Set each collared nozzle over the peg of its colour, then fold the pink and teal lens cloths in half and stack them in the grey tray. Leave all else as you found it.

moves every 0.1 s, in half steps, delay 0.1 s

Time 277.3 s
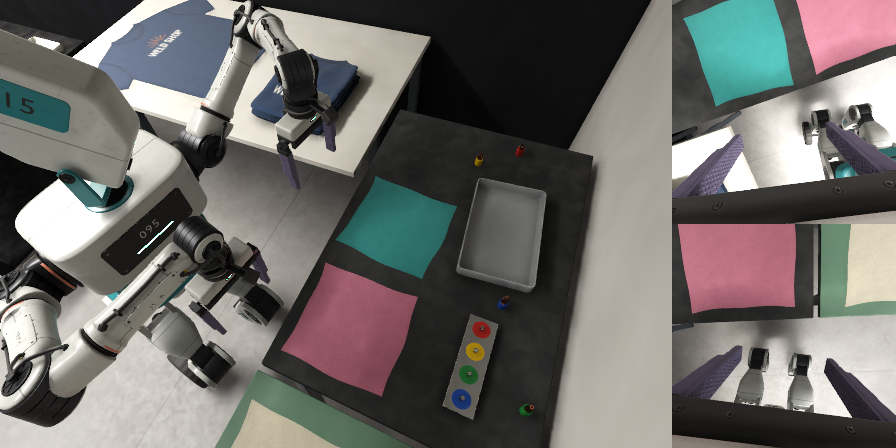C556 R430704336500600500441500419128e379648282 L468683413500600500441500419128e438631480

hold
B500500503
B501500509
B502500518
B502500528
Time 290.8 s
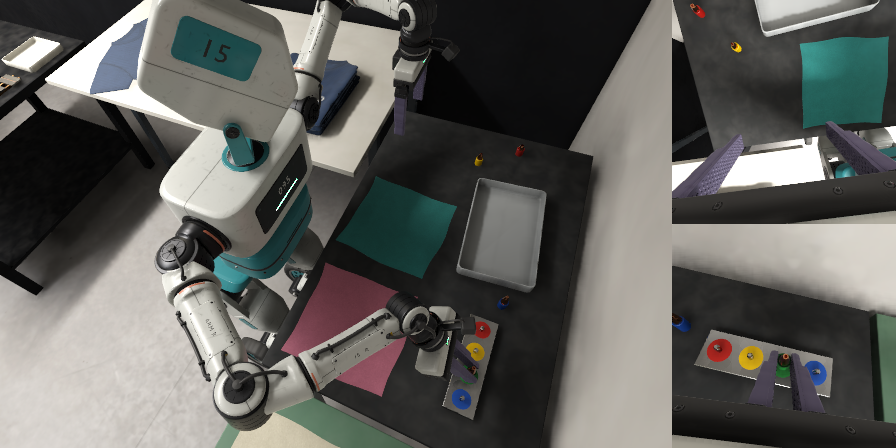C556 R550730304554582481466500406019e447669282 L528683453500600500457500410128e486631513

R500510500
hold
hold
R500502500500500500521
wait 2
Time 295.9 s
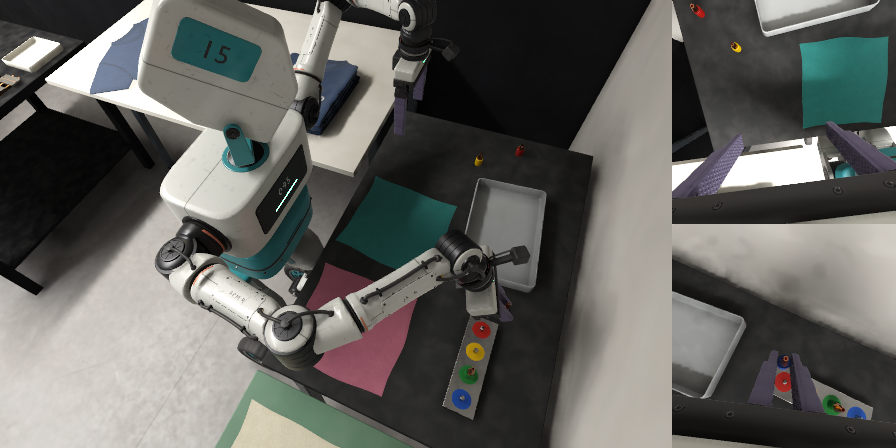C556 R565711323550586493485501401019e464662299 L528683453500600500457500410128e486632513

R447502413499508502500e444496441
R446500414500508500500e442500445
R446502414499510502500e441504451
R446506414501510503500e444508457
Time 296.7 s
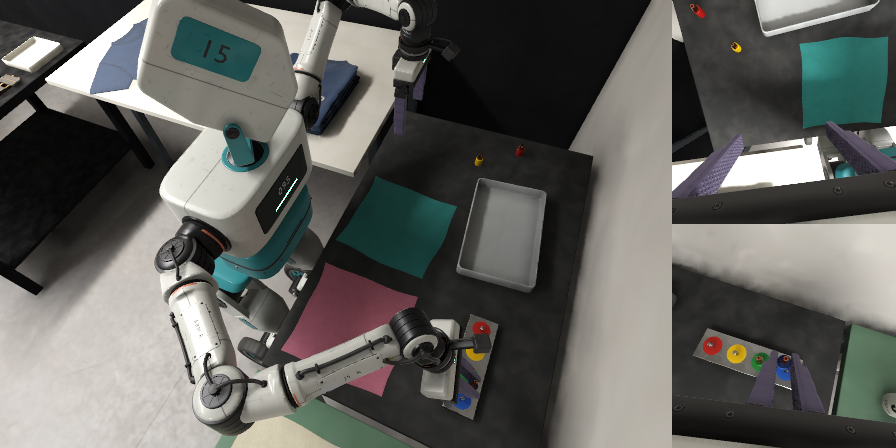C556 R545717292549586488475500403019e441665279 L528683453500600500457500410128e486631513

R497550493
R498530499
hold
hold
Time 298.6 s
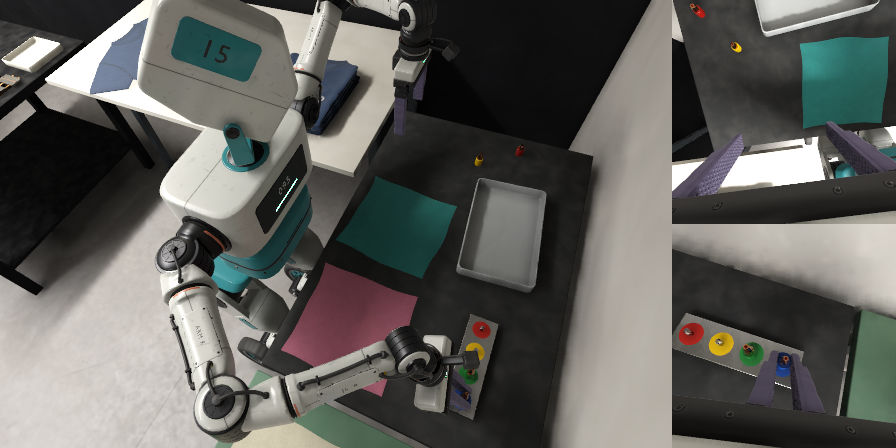C556 R545730291549587487475500403019e440671278 L528683453500600500457500410128e486631513

hold
R500504500
hold
hold
hold
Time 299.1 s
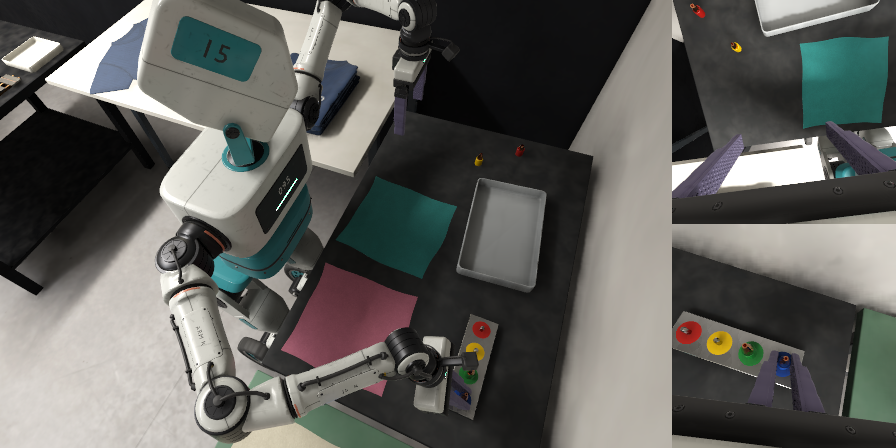C556 R545731291549586487475500403019e440671278 L528683453500600500457500410128e486631513

R500502500500500500521
hold
hold
hold
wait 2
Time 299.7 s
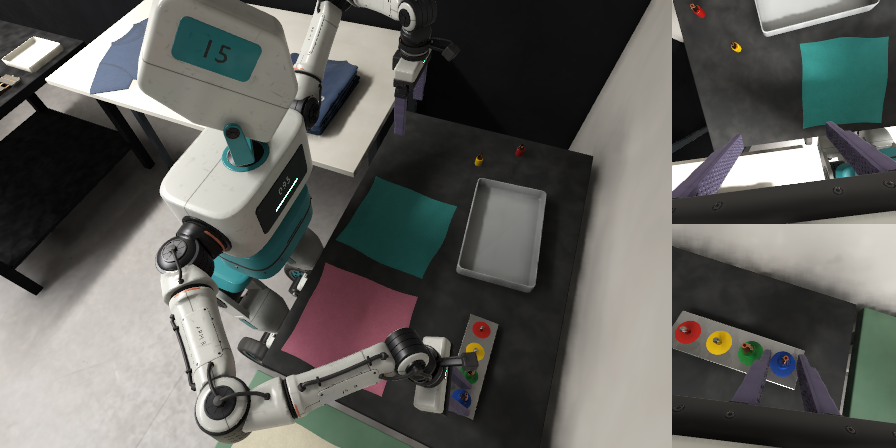C556 R545732291549586487475500403040e440671278 L528683453500600500457500410128e486631513

R499494502
R491466504
R481436505e486468496
R465420507501498503500e474458494
R447420510500494507500
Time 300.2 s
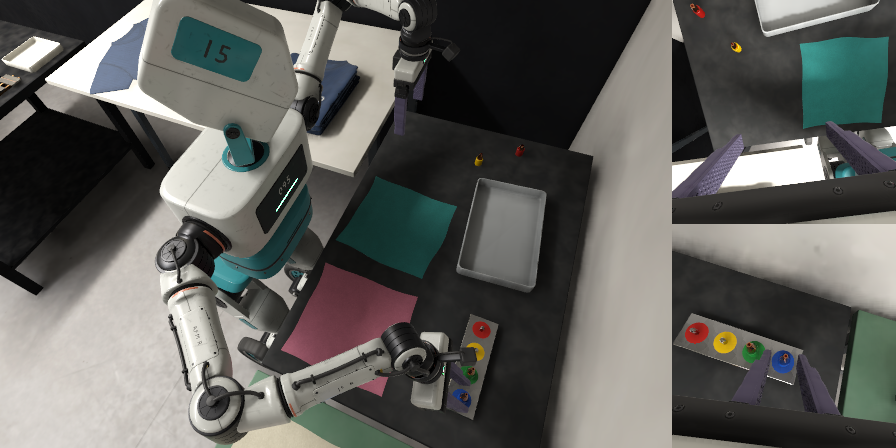C556 R541722292549586487475500403040e436666277 L528683453500600500457500410128e486631513

R425438513499486513500
R405460515499478521500
R396472515499474525500
R393478515499474525500
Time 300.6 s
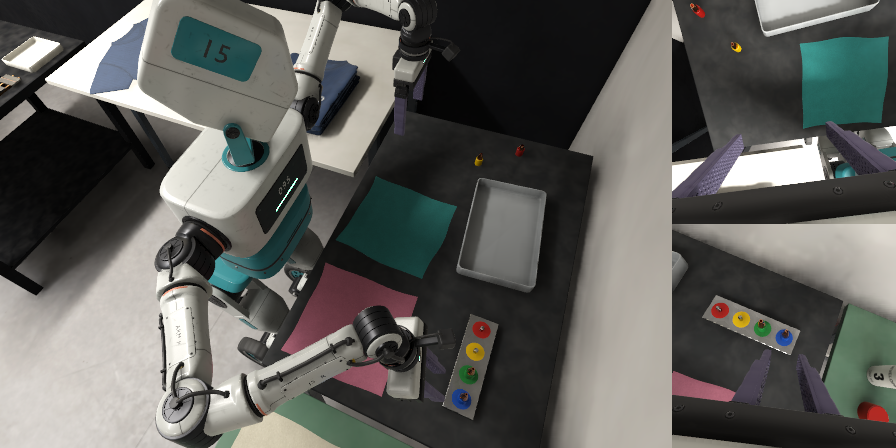C556 R520709295538592493490497401040e426661274 L528683453500600500457500410128e486631513

R390480516499474525500e450488491
R389480515501474526500e455488494
R389480515500474528500e459494494
R389480515498474527500e463496496
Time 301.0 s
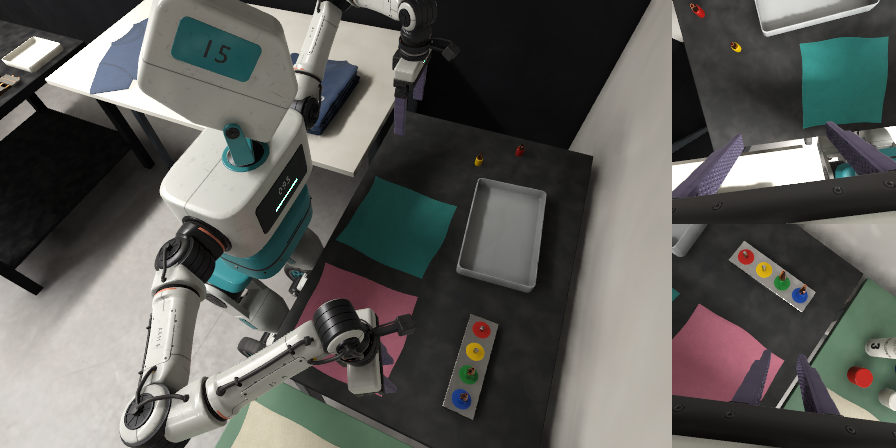C556 R496704299522598498511496401040e415660272 L528683453500600500457500410128e486631513

R389480515499474525500e462496498
R391480514501476526500e462496498
R404480513500478523500
R423484508500482519500
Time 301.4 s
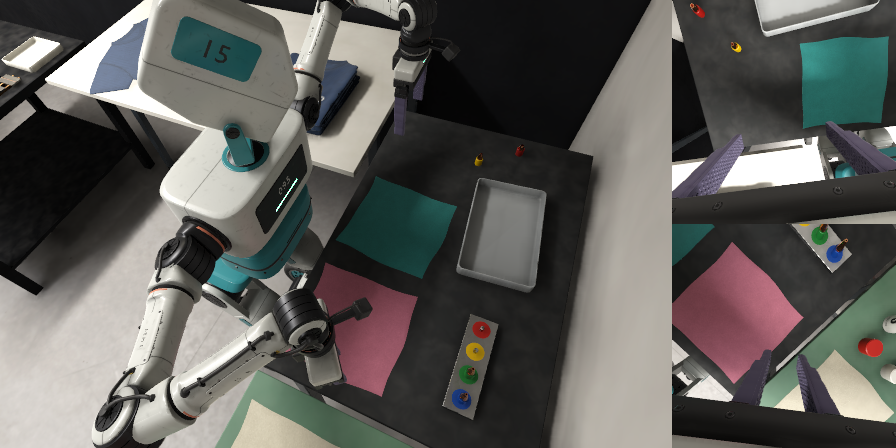C556 R473699302505600500529498404040e406659272 L528683453500600500457500410128e486631513

R457492505500490512500
R485498502
hold
hold
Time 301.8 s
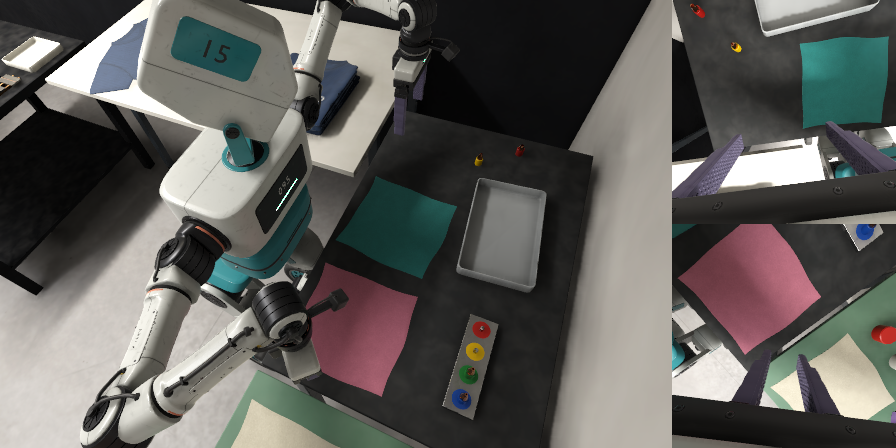C556 R467698303500600500533500406040e405659272 L528683453500600500457500410128e486631513

hold
L502500501
L508498507498498499500
L514498511495494497500
L520498517491492495500e488514516
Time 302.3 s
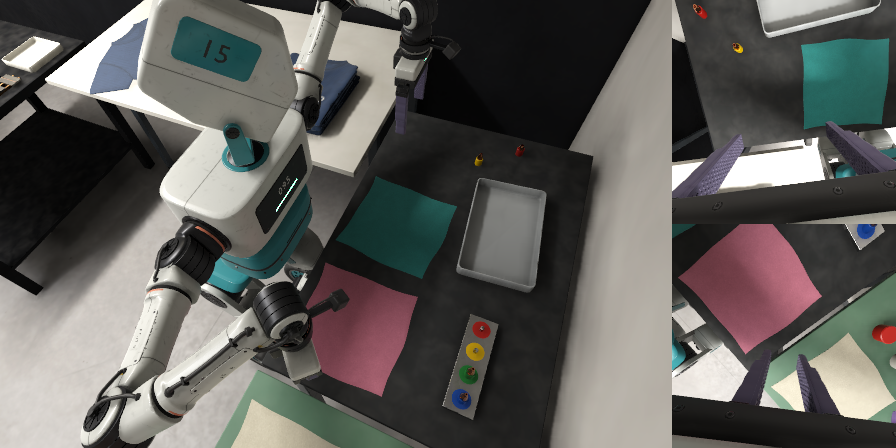C556 R467698303500600500533500406040e405659272 L530683454501600498459499409128e486633514

L528498524491490492500e484516519
L534498529489490491500e487524522
L540500535487488490500e487530525
L545502541487486490500e486536527
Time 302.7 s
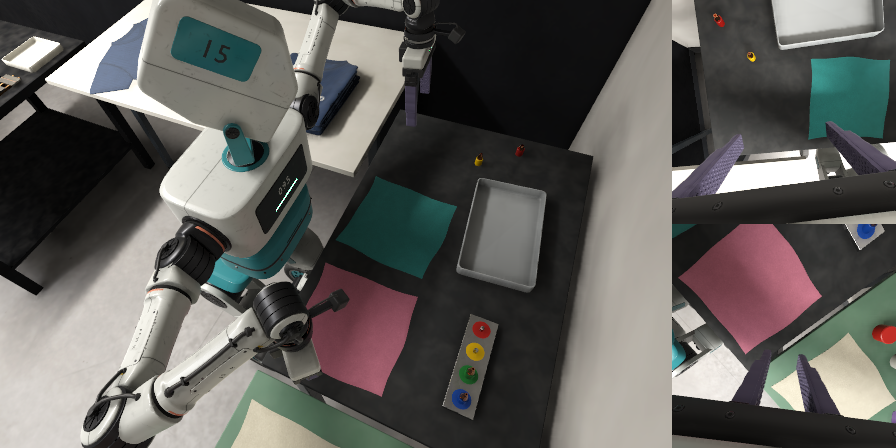C556 R467698303500600500533500406040e405659272 L537683461508599489467493406128e482638519

L546506544485486491500e489542526
L551512544483486490500e491548527
L554518546486486489500e496552526
L555522544486486489500e501556522
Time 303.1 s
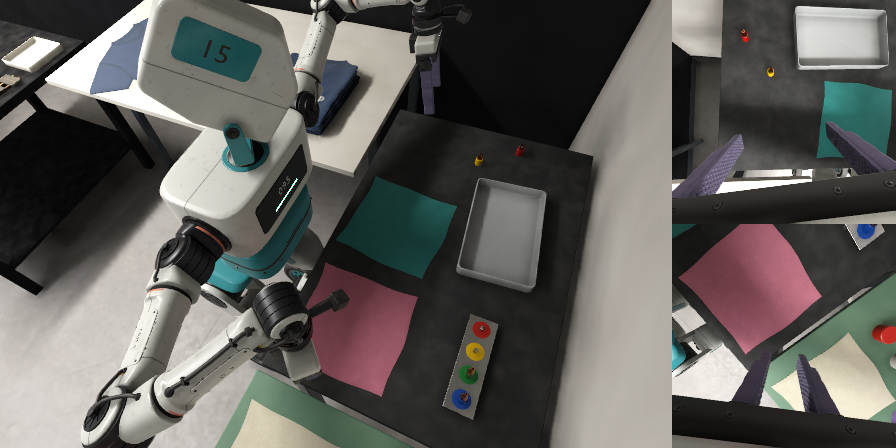C556 R467698303500600500533500406040e405659272 L550686472518596477477481404128e481649525

L558528539485488491500e506558517
L559536533489490491500e514558511
L561542527491492492500e519558507
L561542518491494492500e525554501
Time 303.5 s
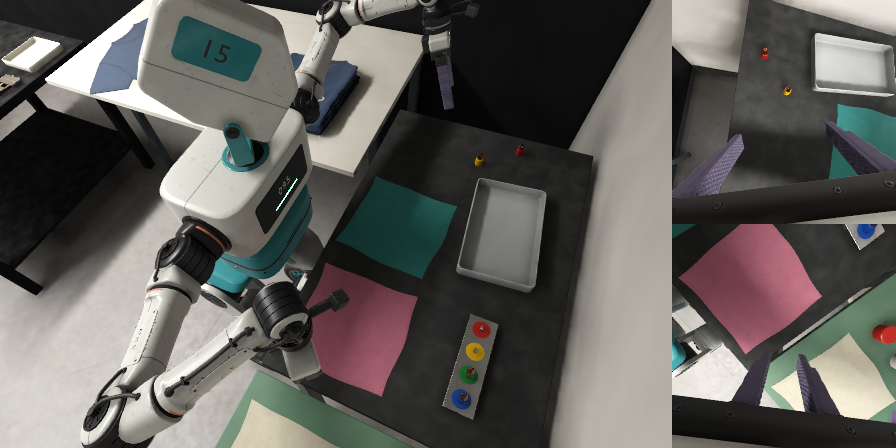C556 R467698303500600500533500406040e405659272 L562693478525592469482473405128e484663528

L563542507493498491500e535554495
L565542497498500492500e539548489
L565538488501502491500e541534482
L561534483503504490500e542528481
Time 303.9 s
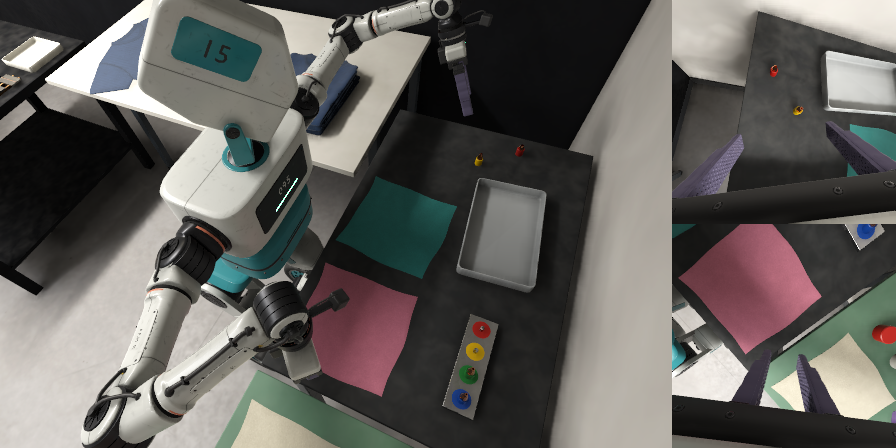C556 R467698303500600500533500406040e405659272 L576702478530589466480471406128e492673526

Re499498502 L562526479506504490500e542520476
L559520475509504489500e543512474
Re497498501 L559510472510506487500e542504472
Re499500502 L555506474512506488500e540498472
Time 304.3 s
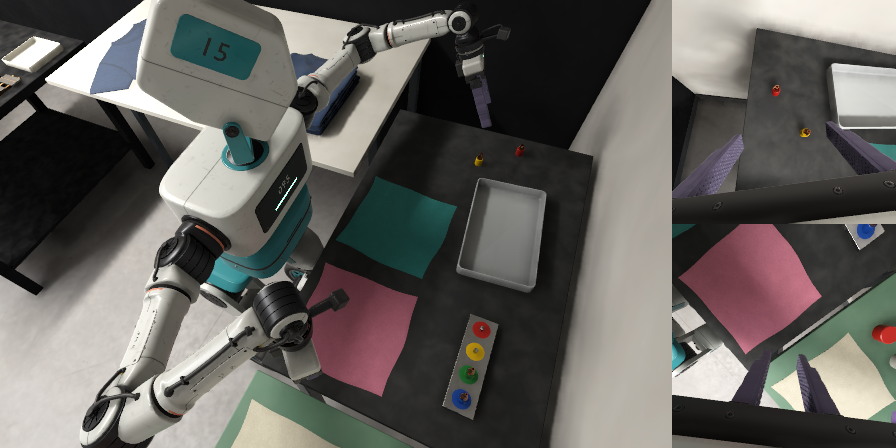C556 R467699303500600500533500406040e404659272 L591707472536588471473480406128e502677520

L551496477513506487500e535494472
Re499496502 L545492480514506488500e530488476
L540490484513504489500e525486478
Re505506499 L534484485511504490500e521486477
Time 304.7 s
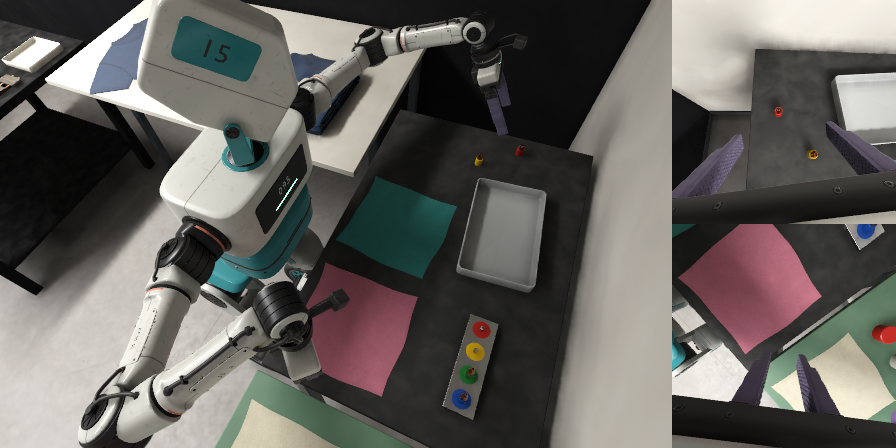C556 R467698303500600500533500406040e404658272 L600705468542588477469490406128e509674514

L528486489510504492500e517484482
L523488493510502492500e512488488
L516490496507502492500
L511494497505502496500
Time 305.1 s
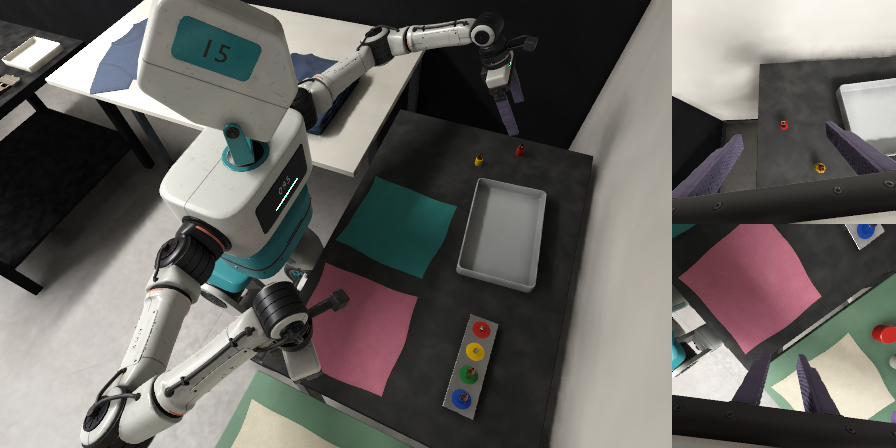C556 R467698303500600500533500406040e405659272 L605703466546587482466499406128e512672511

L505496499
hold
hold
hold
L508520498500500500460
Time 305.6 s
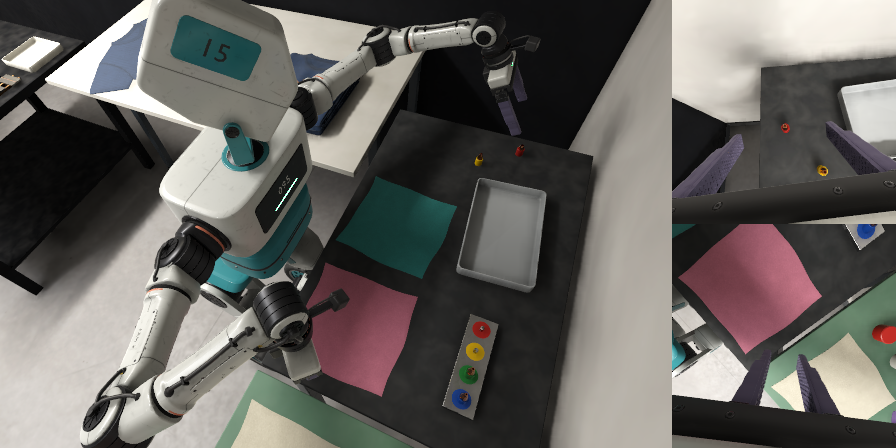C556 R467698303500600500533500406040e405659272 L606702466547587483466500406128e513672510

L516542493500500500460
L522560490500500500460
L527564490
L523556493498500499460
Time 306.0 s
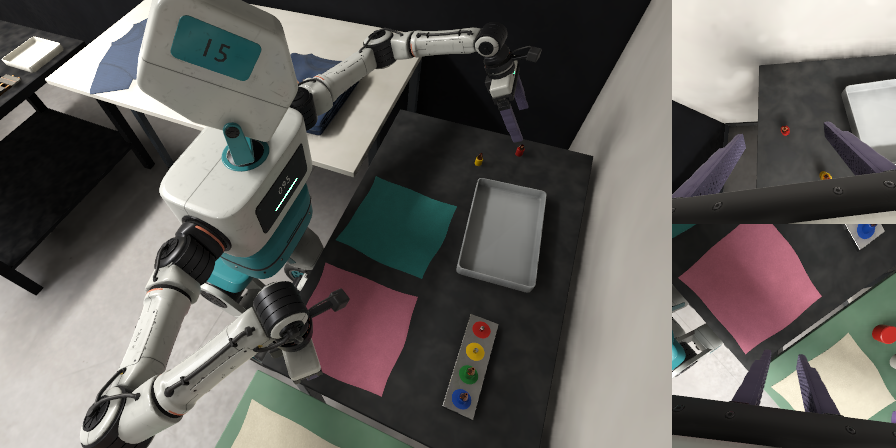C556 R467698303500600500533500406040e405659272 L610712464547587483466500406101e515675509

L517542494499500497460
R500500500 L509522496501500498460
L501508498500500500471
hold
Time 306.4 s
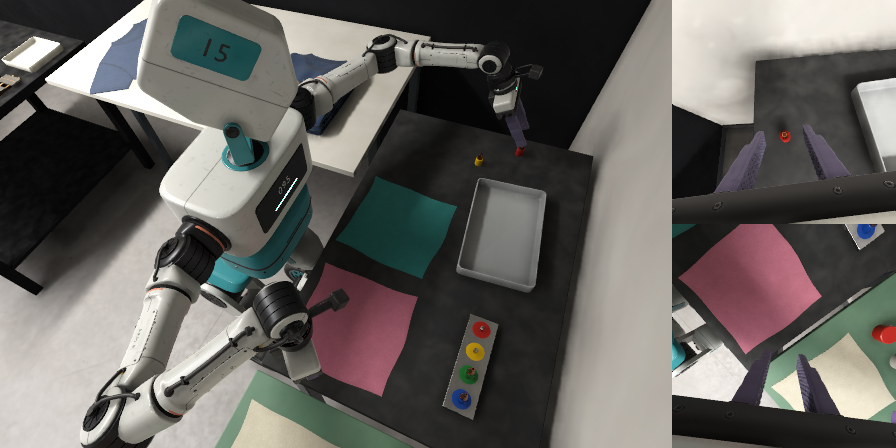C556 R467698303500600500533500406040e405659272 L613720463547586483465500406041e515676508

hold
hold
hold
L508520498
Re500502500 L514540497e507502492
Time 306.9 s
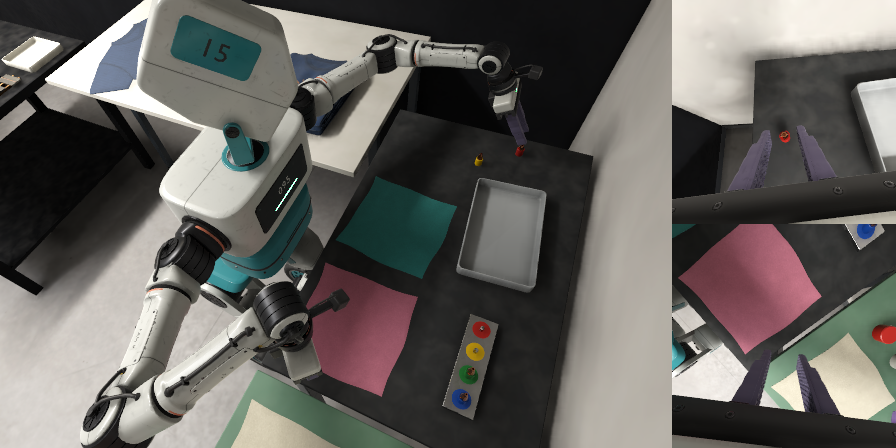C556 R467698303500600500533500406040e405659272 L613720463547586482466500406040e516677508

L512550495502500501500
L507544500
L503542499
L502536501
